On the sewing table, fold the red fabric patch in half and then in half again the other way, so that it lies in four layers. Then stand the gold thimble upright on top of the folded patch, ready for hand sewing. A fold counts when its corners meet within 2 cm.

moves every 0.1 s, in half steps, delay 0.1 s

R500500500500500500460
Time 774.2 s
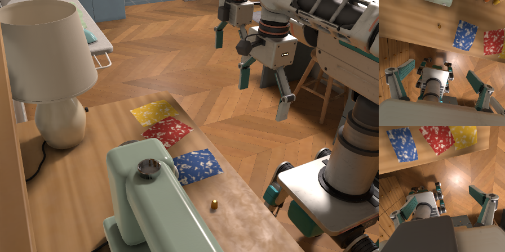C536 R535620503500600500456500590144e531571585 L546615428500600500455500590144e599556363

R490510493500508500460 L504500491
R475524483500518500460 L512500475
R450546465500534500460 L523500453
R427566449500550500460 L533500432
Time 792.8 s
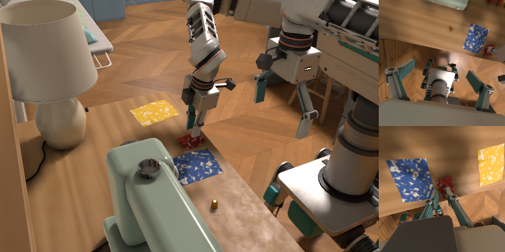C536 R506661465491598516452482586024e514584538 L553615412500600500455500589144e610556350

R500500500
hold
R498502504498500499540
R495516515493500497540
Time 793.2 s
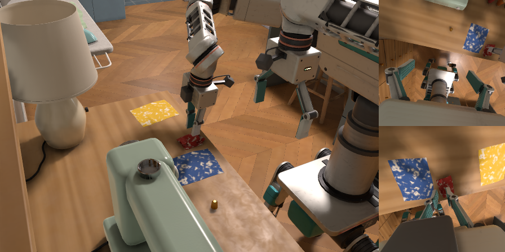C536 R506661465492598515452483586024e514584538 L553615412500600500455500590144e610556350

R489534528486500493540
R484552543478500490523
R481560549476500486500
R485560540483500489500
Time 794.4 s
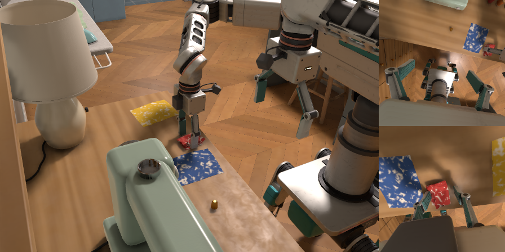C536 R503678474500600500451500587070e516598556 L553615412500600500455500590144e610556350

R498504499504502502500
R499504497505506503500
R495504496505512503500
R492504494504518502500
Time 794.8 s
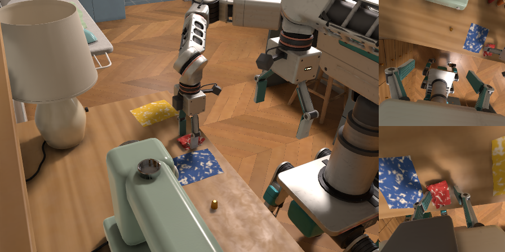C536 R503678473500600501454499589070e516597555 L553615412500600500455500590144e610556350

R490504493503520504500
R492504494501518503500
R495504496
R497504496502506501500
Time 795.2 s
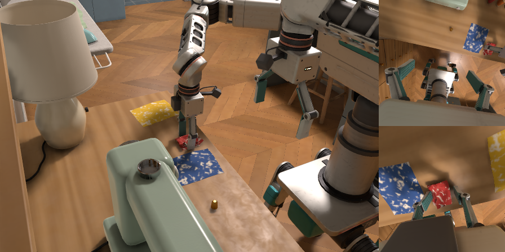C536 R501678472499600501463498593069e515598553 L553615412500600500455500590144e610556350

R498502499
hold
hold
R498506499
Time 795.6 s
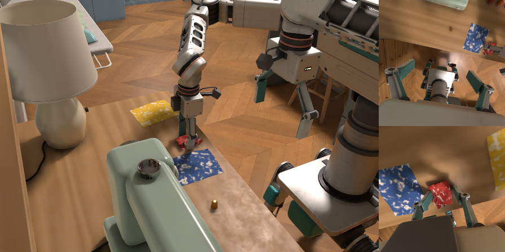C536 R501678472499600502464498593069e515598553 L553615412500600500455500590144e610556350

R498508499500502500500
R495510497500506500500
R491508496502510501500
R489508495502512501500
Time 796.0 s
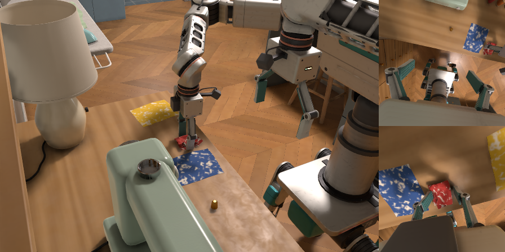C536 R501678472499600502466498594068e515598552 L554615412500600500455500590144e610556350

R487508494502512501500
hold
R493508497499504502500
hold
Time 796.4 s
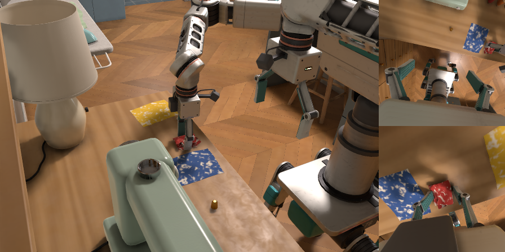C536 R500678471499600503472497596068e515598551 L554615412500600500455500590144e610556350

hold
hold
R496490498
R499474497497502501500
R508466497498512499500
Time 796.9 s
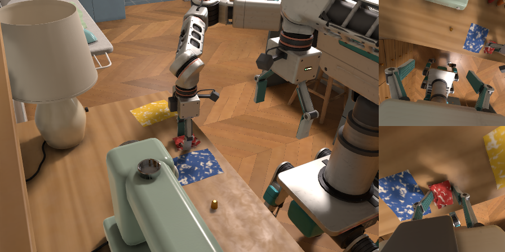C536 R499677471499600502472497596069e515598551 L553615412500600500455500590144e610556350

R518466495496522498500
R522474495496526498500
R520482494496524498500
R513490495498516499500
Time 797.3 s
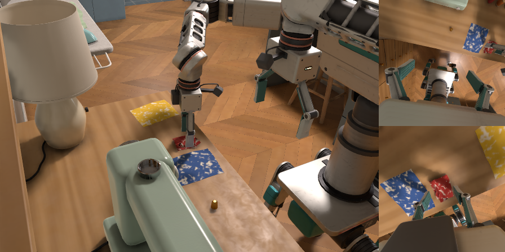C536 R503671470500600500486500599070e515596553 L553615412500600500455500590144e610556350

hold
R503500499
hold
hold
R511502496498516499460e503516504
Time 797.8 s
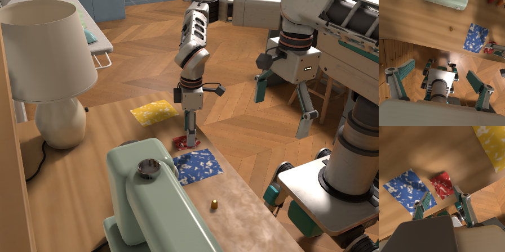C536 R504671470500600500489500599070e515596553 L553615412500600500455500590144e610556350

R525502490496534500460
R539506483493554501460
R546508482490564502460
R538516485491554500476
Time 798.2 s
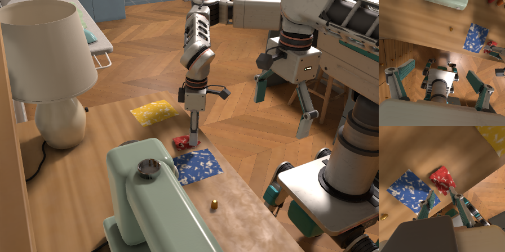C536 R509672467499600497516503599030e516601553 L553615412500600500455500590144e610556350

R525522490494536499500
R512526494
R505526498
R499522506500502500500
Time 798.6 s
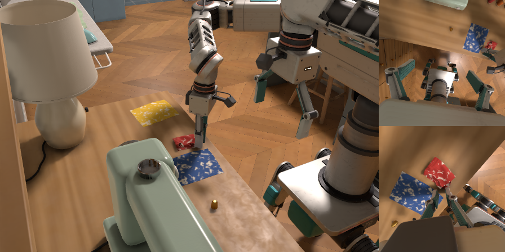C536 R512675466498600494532506595021e516604554 L553615412500600500455500590144e610556350

R495516515
R495510515505500498500
R496508513511500496500
R497508507511500496500
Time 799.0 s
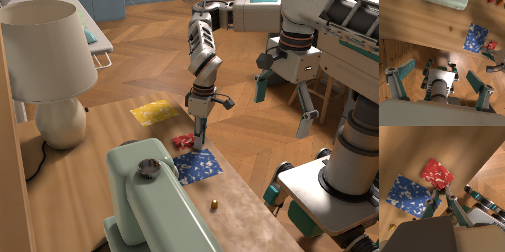C536 R512677468499600497532503595020e516605554 L553615412500600500455500590144e610556350

hold
hold
hold
hold
R499506502502500501490
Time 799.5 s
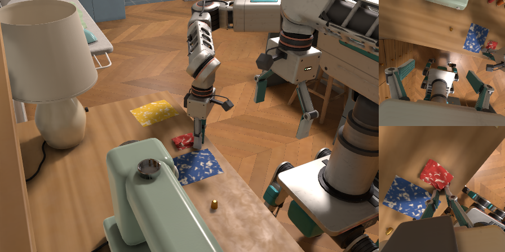C536 R512677468500600499532501595020e516604553 L553615412500600500455500590144e610556350

R499506502502500501490
R499506502500500500490
R500504500500500500497
hold
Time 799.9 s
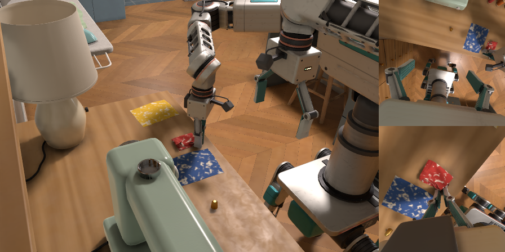C536 R512678469500600500533500595006e516604552 L553615412500600500455500590144e610556350

R500504500
hold
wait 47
R500488500498498499511
R498474499
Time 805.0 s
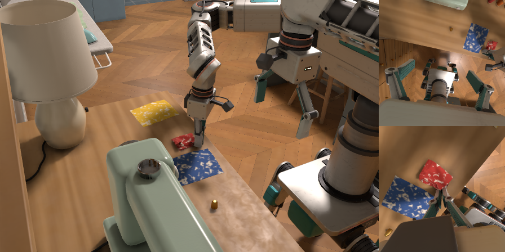C536 R512678469500600500532500595005e516604552 L553615412500600500455500590144e610556350

R495458502
R492450503
R484448506
R479452507
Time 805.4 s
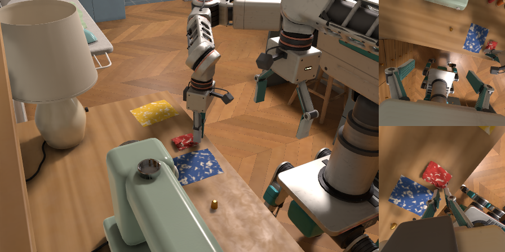C536 R510670469500600499532501595016e516600553 L553615412500600500455500590144e610556350

R481466507
hold
R497496501
hold
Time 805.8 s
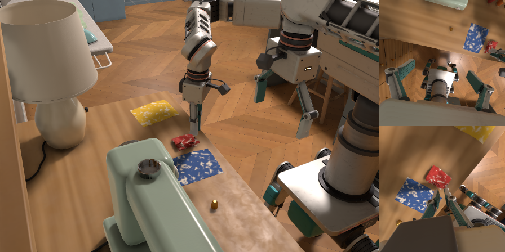C536 R508665470500600500532501595016e516597554 L553615412500600500455500590144e610556350

hold
R500500500500500500508 L488520497497500505460
R499498502 L472546493494500513460
R497484510 L451580487490500522460
R492466525 L436604485487500527460
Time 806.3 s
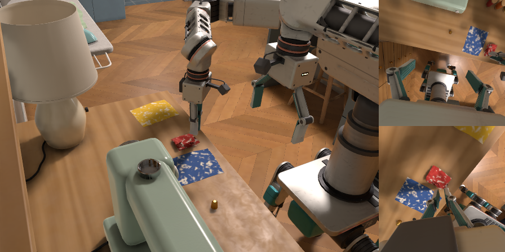C536 R508665470500600500532500595024e516597555 L549621411494600497455500589122e608559350

R486448556 L426618482484500532460e470566497
R481438584 L424624483483500534460
R478434605 L422626482483500536460
R476430615 L424626483483500536471
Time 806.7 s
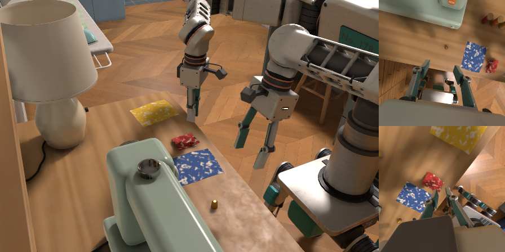C536 R505654483499600499532501595024e519591567 L536643408475596487455500589057e603570350

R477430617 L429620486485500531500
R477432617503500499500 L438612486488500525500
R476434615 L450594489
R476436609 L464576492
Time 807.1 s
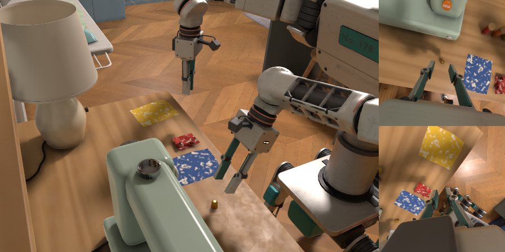C536 R500642504500600499532501595024e527585584 L524663405461590480455501589044e598582353

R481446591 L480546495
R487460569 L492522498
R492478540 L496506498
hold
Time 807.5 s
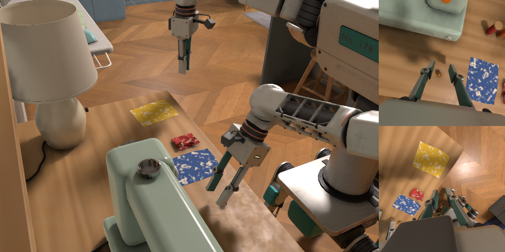C536 R498634517500600499532501595024e533583593 L522669405460589480455500589044e596586354

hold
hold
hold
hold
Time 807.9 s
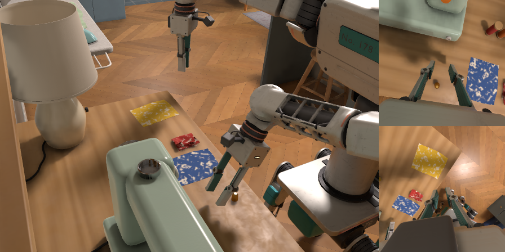C536 R498634518500600500532500595024e533583593 L522669405460589480455500589044e596586354

R500500500
L507500503
L522498510
L541498520e506498492
L562498528e506496492
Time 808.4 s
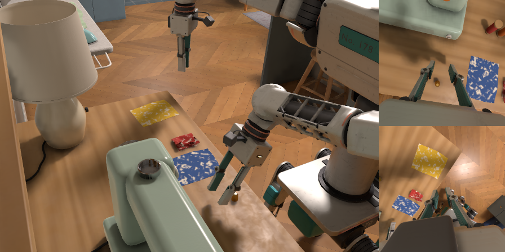C536 R498634518500600500532500595024e533583593 L525668406460589480455500589044e597585353

L563506530
L550520524
L532534516500500500500
L518542509
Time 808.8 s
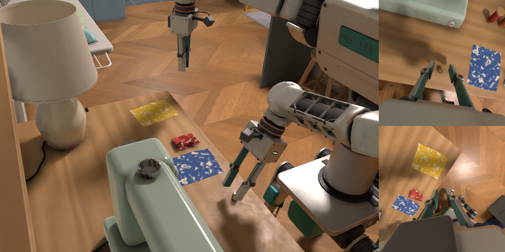C536 R498634518500600500532500595024e533583593 L535671411460589479455500589044e597586353

L509534504
L504520502
hold
hold
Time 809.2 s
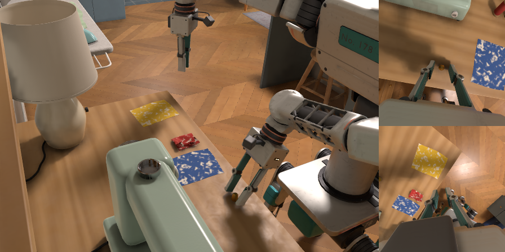C536 R498634518500600500532500595024e533583593 L536676411459589480455500589044e596589353

hold
L507500503
L512500508
hold
hold
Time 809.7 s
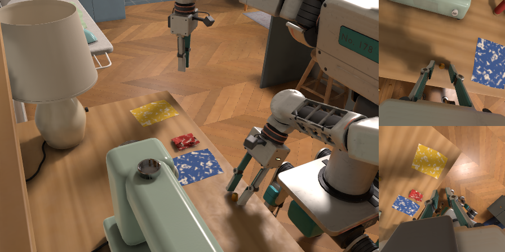C536 R498634518500600500532500595024e533583593 L537676412459589480455500589044e596589353

hold
hold
L500500500500500500466
hold
hold
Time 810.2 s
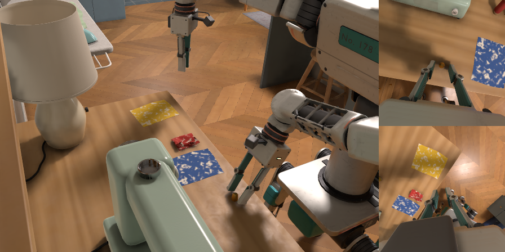C536 R498634518500600500532500595024e533583593 L537676412460589480455500589023e596588353

hold
hold
hold
L500500500500500500494
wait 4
L498478504500502500500
L496452509500504500500
L482422527500510500500
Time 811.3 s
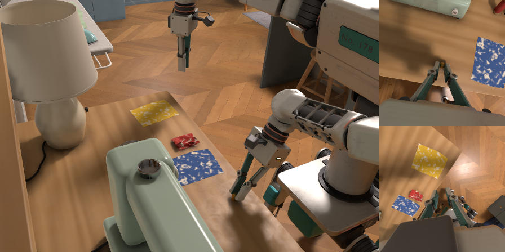C536 R498634518500600500532500595024e533583593 L537674413459589480456500590015e596586353

L469412550500516500500
L449432582500528500500e473472547
L436464605500540500500e461496563
L427490618500546500500e454516573
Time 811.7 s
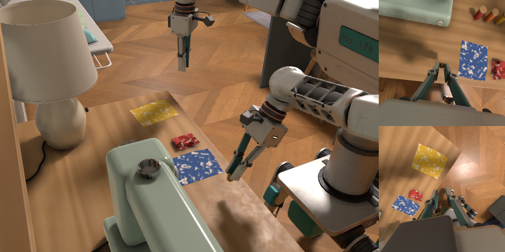C536 R498634518500600500532500595024e533583593 L531661423458589485467500594015e592580361

L423498623502548501500e455522578
L422502624502548501500e459526580
L424502625501548503500e462528584
L426504626501548503500e464532587
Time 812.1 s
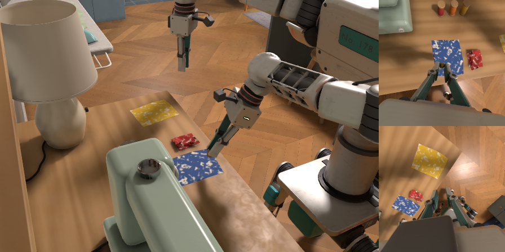C536 R498634518500600500532500595024e533582593 L517660444456590497495500600015e585584375

L426508622501546503500
L432524609501544503500
L442542592501538503500e481560575
L461558563501526503500e490568553
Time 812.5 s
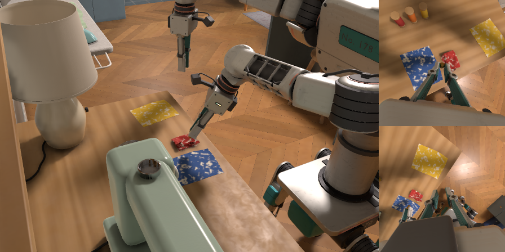C536 R498634518500600500532500595024e533583593 L505662465457590509522501597015e580591392

L475562537501516503500
L488552516
L497540505
L499524502
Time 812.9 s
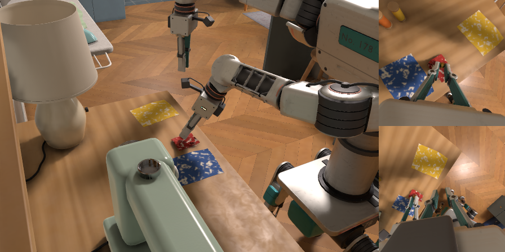C536 R498634518500600500532500595024e533583593 L500672472457589514532500595015e579599396

hold
hold
hold
L501500498500500500515
hold
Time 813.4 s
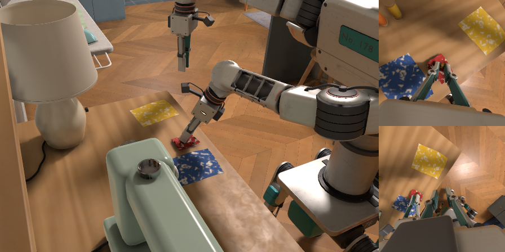C536 R498634518500600500532500595024e533583593 L501674472457589514532500595015e579600397

hold
L500500500
hold
hold
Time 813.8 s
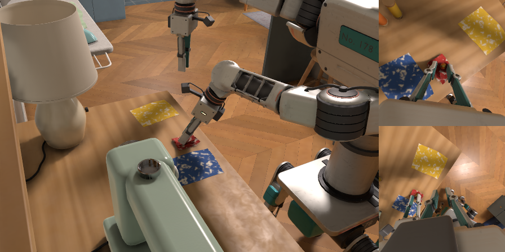C536 R498634518500600500532500595024e533583593 L501674472457589514532500595031e579600396

L500498500
L500480500
L500458500
L505440494
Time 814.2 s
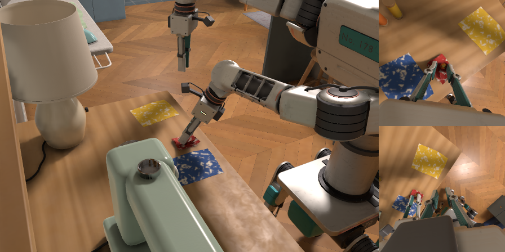C536 R498634518500600500532500595024e533583593 L500673472457589514532500595031e579598396

L514434485
L533434460
L553438437
L569442418501500498500e531456390
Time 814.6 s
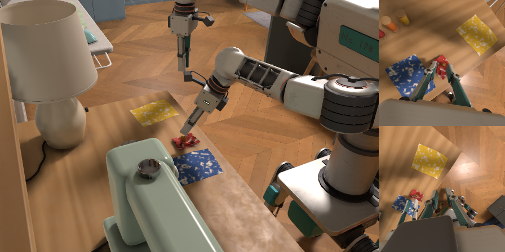C536 R498634518500600500532500595024e533583593 L504661467456589514532501595031e581590387

L573444413e538460389
L564452422
L552462438
L533478463
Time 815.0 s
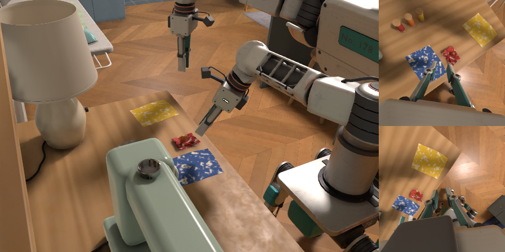C536 R498634518500600500532500595024e533583593 L516652453456589515532500595031e587583370

hold
hold
hold
hold
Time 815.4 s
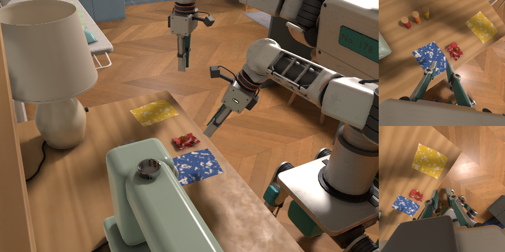C536 R498634518500600500532500595024e533583593 L519650450457589514532500595031e588582367

R504514478498492499476 L507496486
R509534453498480499500 L515490469
R517558419496464500500 L526482446
R524574396496454500500 L532478433
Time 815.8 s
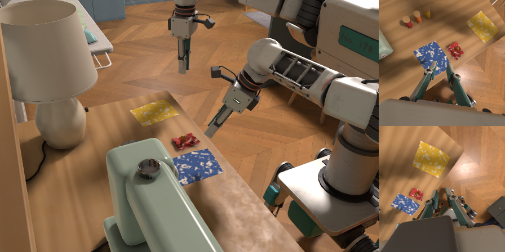C536 R498637513500600499525501597015e530584589 L520649447457589514532500595031e591581363

R528586382493446501500 L531478435
R529590376491444500500 L525482448
R528592373491442500500 L515490469
R527592375491444500500
